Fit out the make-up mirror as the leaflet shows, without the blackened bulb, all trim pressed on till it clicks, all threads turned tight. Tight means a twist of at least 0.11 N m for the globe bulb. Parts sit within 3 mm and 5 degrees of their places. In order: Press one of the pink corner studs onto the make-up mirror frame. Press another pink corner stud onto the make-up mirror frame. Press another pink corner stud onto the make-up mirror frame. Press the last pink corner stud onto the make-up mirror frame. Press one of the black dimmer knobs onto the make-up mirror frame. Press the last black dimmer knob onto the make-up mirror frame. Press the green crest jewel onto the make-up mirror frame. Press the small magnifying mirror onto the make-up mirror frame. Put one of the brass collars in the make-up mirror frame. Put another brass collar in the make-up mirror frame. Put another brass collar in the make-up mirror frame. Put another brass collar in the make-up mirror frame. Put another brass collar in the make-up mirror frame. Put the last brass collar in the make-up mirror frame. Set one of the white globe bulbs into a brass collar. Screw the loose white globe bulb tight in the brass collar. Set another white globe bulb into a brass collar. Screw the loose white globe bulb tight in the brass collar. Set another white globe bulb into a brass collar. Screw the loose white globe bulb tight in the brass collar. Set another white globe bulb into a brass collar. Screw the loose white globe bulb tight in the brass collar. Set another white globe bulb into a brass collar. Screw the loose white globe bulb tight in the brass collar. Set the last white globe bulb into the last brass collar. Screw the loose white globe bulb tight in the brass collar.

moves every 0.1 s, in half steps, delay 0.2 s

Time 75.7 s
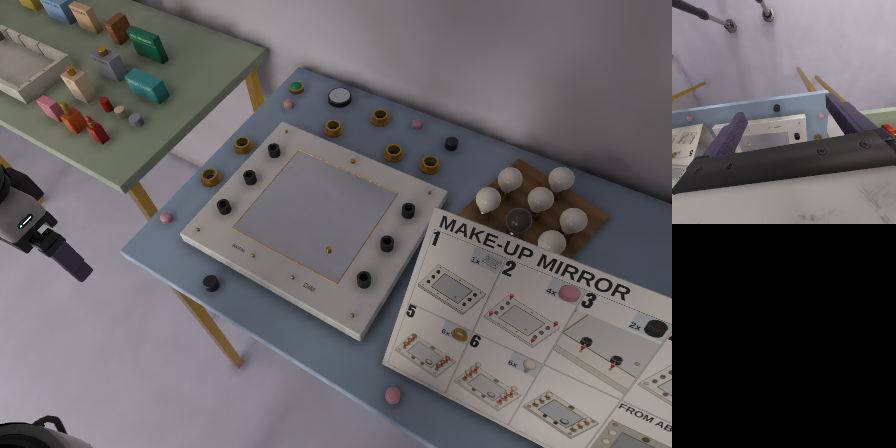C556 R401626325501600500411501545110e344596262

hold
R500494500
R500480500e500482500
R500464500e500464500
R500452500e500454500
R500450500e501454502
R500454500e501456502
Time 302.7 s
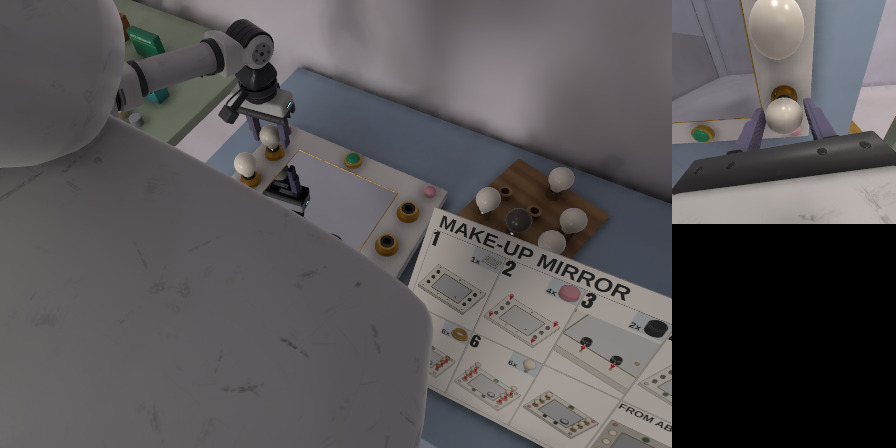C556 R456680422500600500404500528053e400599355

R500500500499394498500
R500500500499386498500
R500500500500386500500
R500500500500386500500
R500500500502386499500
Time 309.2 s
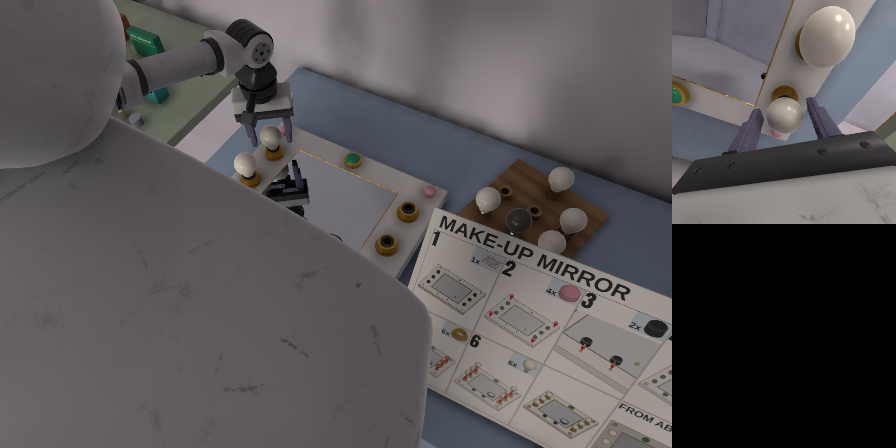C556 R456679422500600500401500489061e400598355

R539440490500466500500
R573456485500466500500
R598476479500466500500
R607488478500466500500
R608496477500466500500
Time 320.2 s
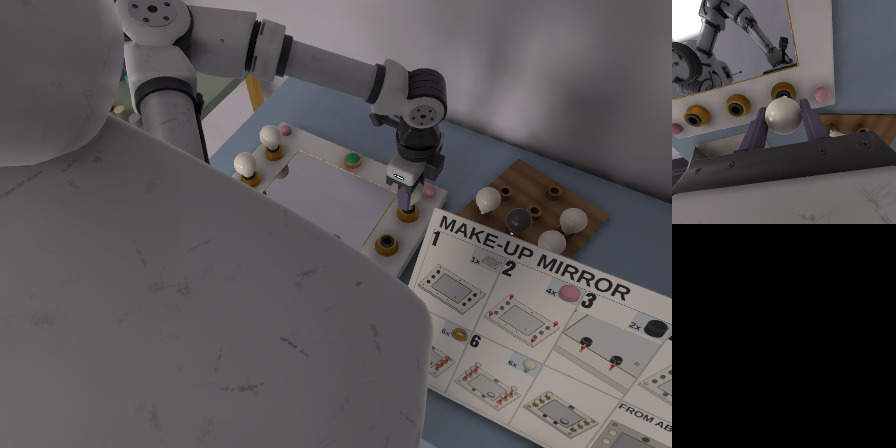C556 R524675380500600500555500584043e440585378

R500510500
R503508501
R502506499
R500500500
hold
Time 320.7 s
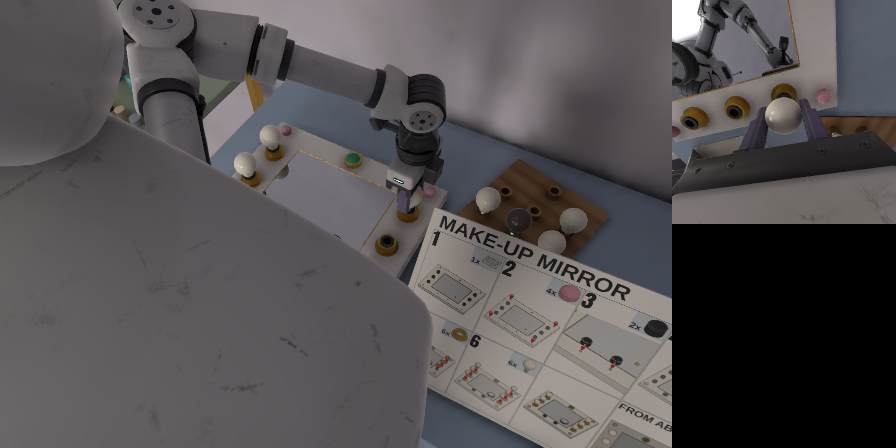C556 R524678380500600500555500584043e440587378

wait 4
R502500499502520499500
R502500499502544499500
R502500499500574500500
R502500499500598500500
R502500499502612499500
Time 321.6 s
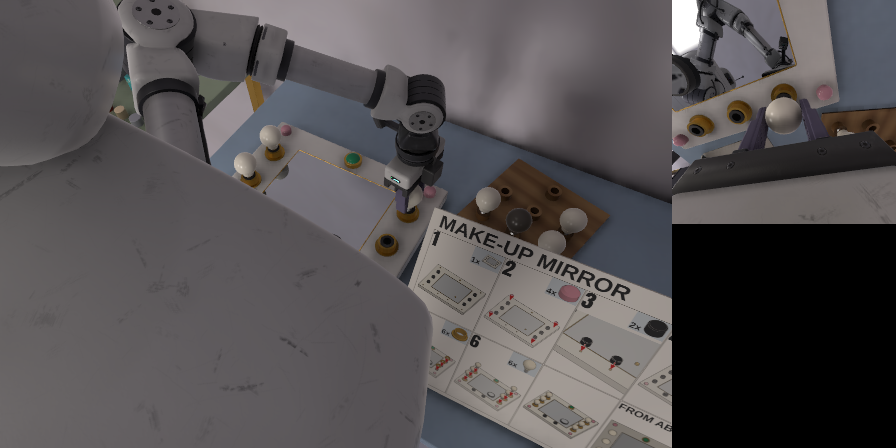C556 R524678380500600500567500575043e440587378

R502500499500614500500
R503500498500614500500
R503500498500614500500
R503500498500614500500
R503502498500614500500
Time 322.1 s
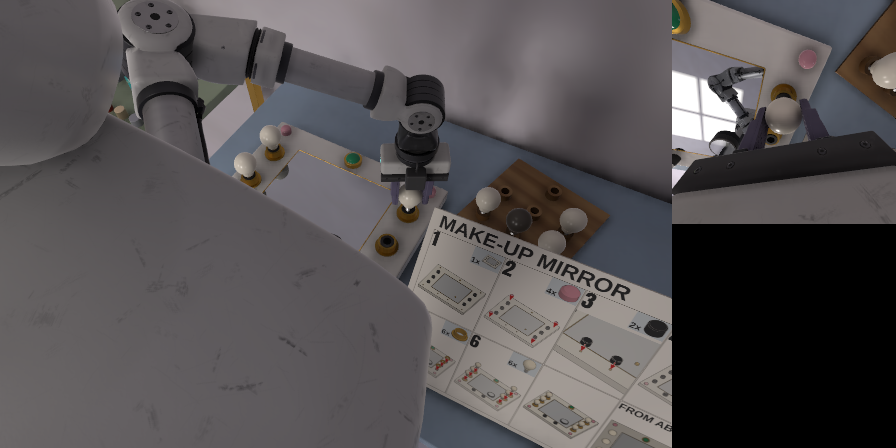C556 R524678380500600500599500487043e439589379

R503502498500616500500
R503502498500616500500
R503502498500614500500
R503502498500614500500
R505502497502614499500
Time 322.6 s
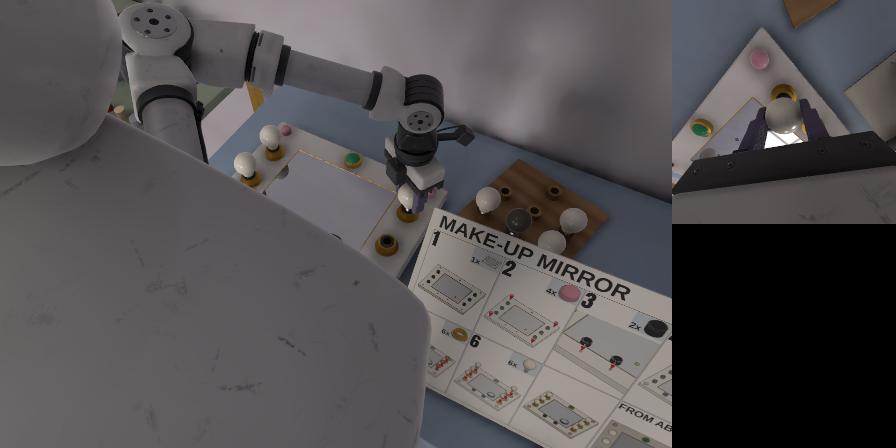C556 R524678380500600500538499408043e438591379

R505502497502614499500
R505502497500616500500
R505502497501616502500
R504502495500614500500
R504502495500614500500
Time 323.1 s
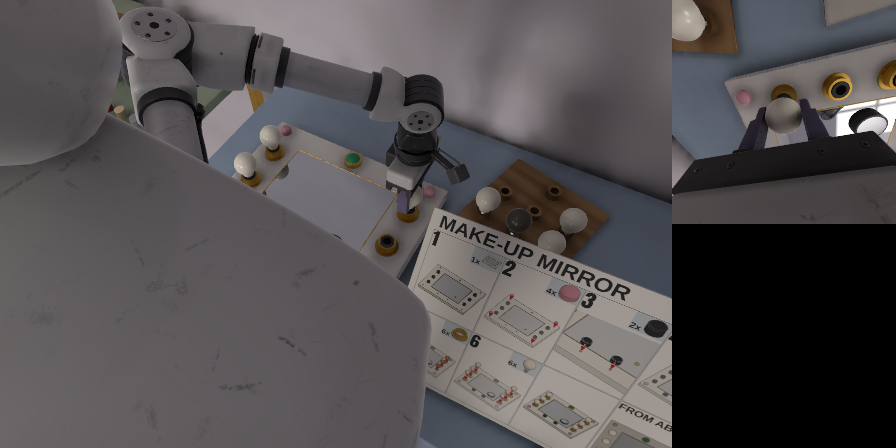C556 R524678380500600500440500420043e438592379

R504502495498614501500e499514503
R504502495498614501500
R502502496498614501500
R502502496500616500500
R502502496500616500500
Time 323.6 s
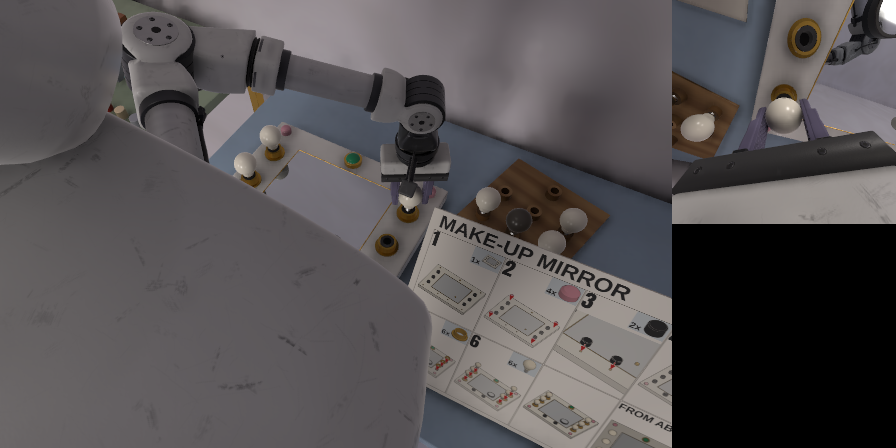C556 R524678380500600500401500512043e438594379

R502502496501612502500
R502502496501602502500
R502502496501588502500
R502502496500554500500
R502502496500520500500
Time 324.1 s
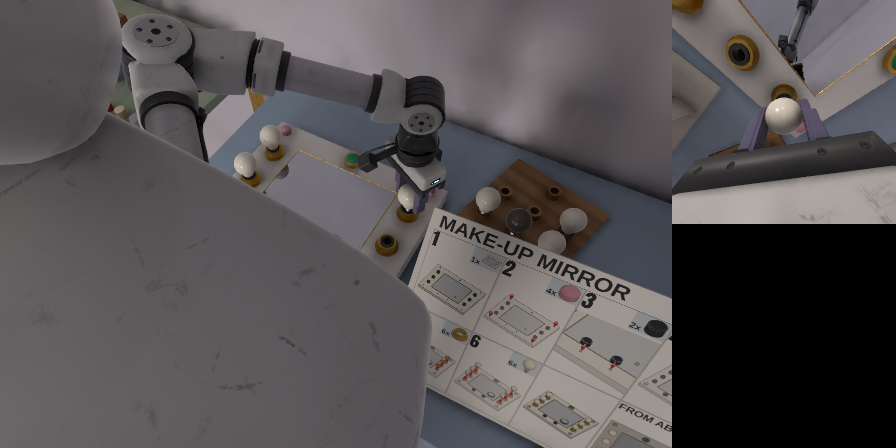C556 R524678380500600500464500593043e438594379

hold
hold
R500500500500500500500
hold
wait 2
R500500500500500500500
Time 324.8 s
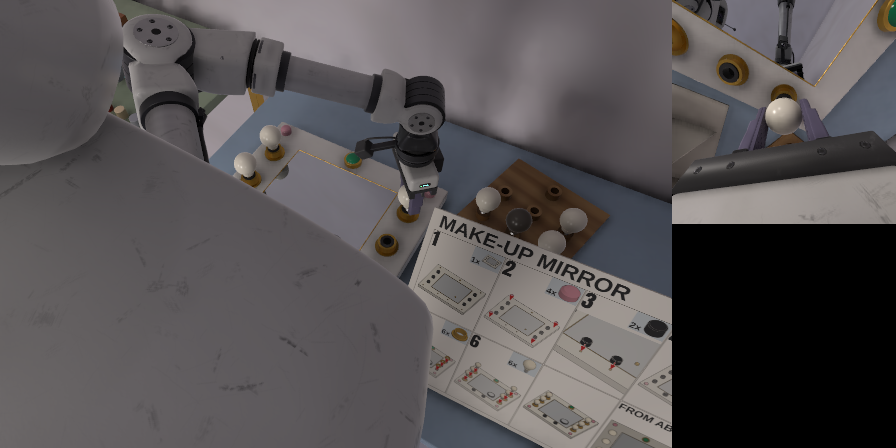C556 R524678380500600500480500598043e438594379

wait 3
R502500499500498500510
R501502497500494500500
R501502497500484500500
R501502497500470500500
R502502499500448500500
R500500500500428500500
R500500500500408500500
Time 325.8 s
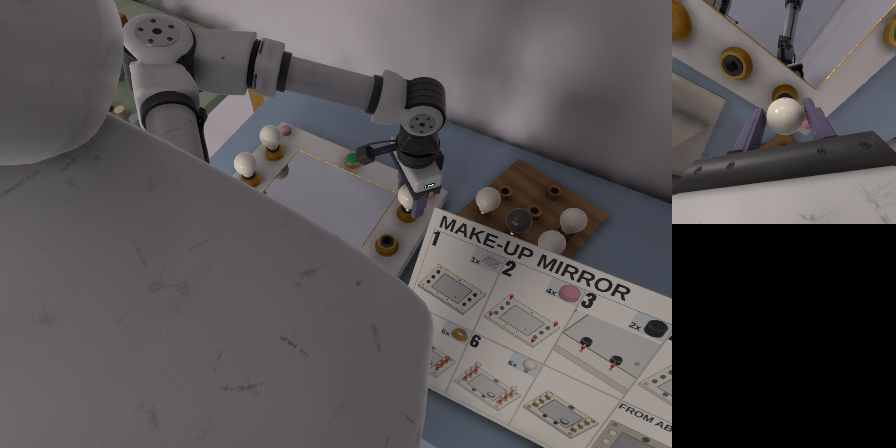C556 R524679379500600500459500591053e438594379

R500500500500394500500
R500500500499386498500
R500500500499386498500
R500500500500386500500
R500500500500386500500
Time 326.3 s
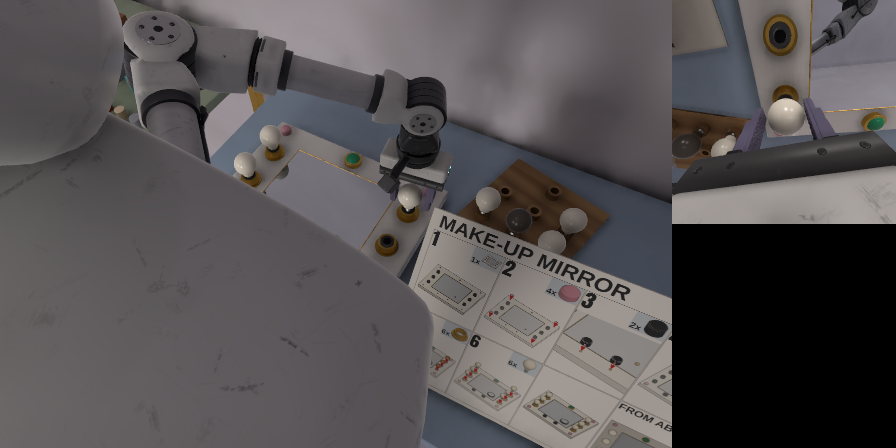C556 R524679379500600500405500530053e438593379

R500500500499386498500
R500500500499386498500
R500500500500386500500e496504500
R500500500500386500500
R500500500500386500500
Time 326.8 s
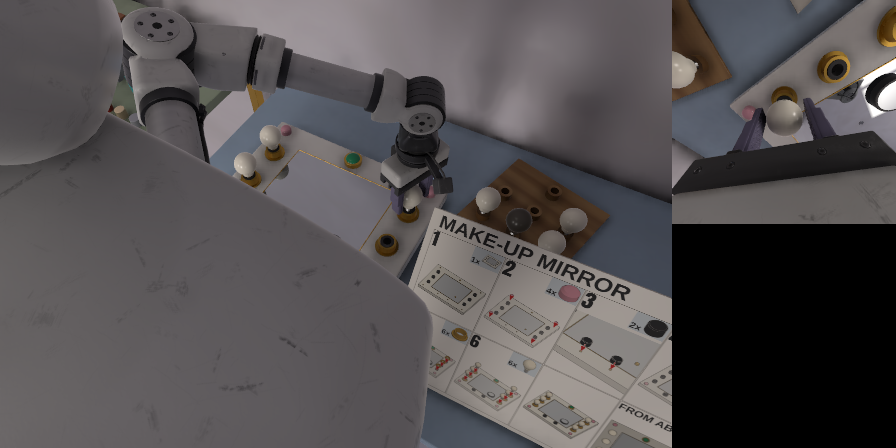C556 R524679379500600499433499425053e439593379

R500500500502386499500
R502500499502386499500
R500500500499386498500
R500500500499386498500
R498500501500386500500
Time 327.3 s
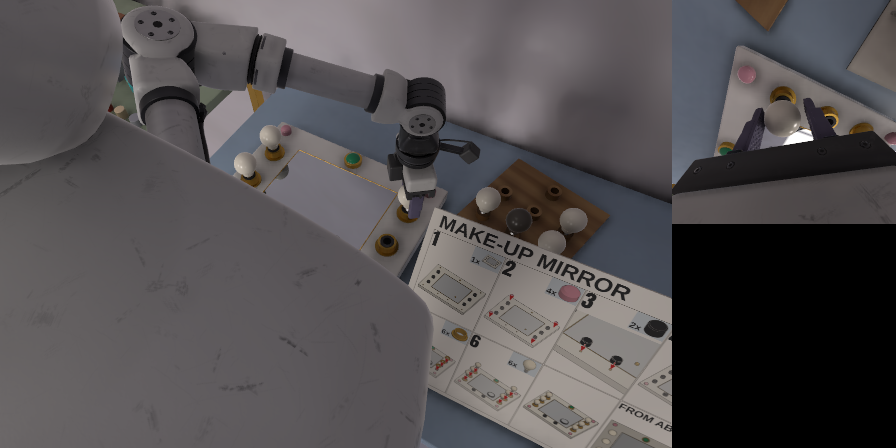C556 R524679379500600500531500405053e439592379

R500500500500386500500
R500500500500386500500
R500500500500386500500
R500500500500390500500
R500500500502412499500
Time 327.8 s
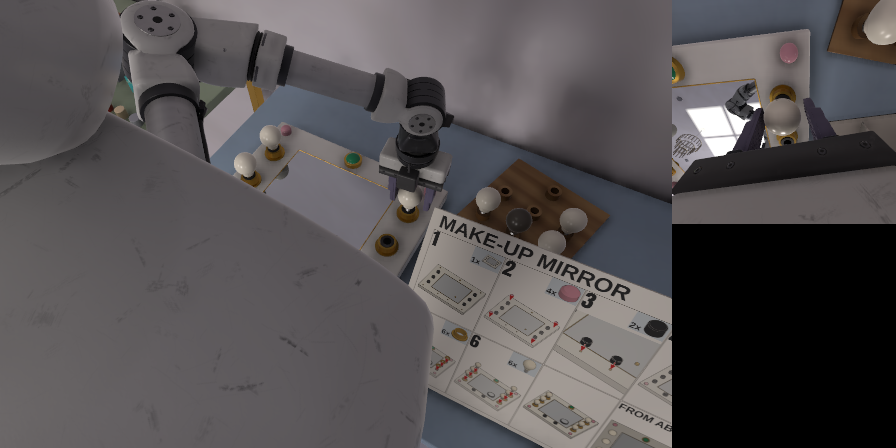C556 R524679379500600500595500468053e439590379

R500500500502440499500
R500500500500468500500
hold
hold
hold
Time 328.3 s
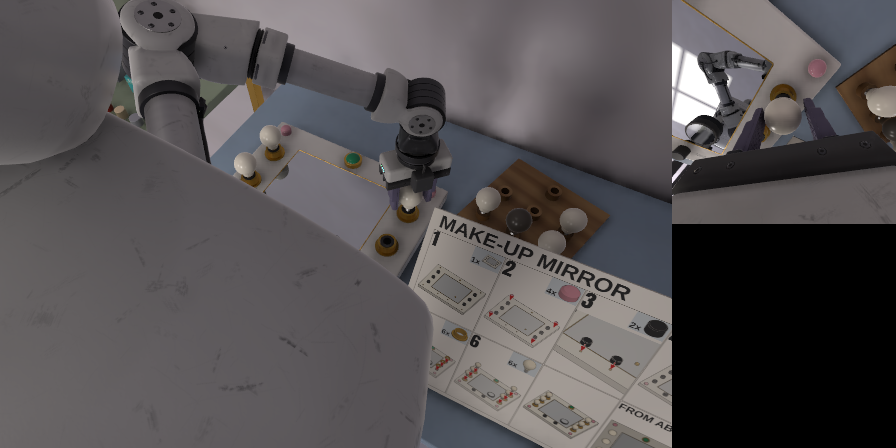C556 R524679379500600500596500527053e440588379

R500498500500502500487
R500500500500504500500
R500500500500516500500
R500500500500530500500
R501500502500552500500
R501500502500572500500
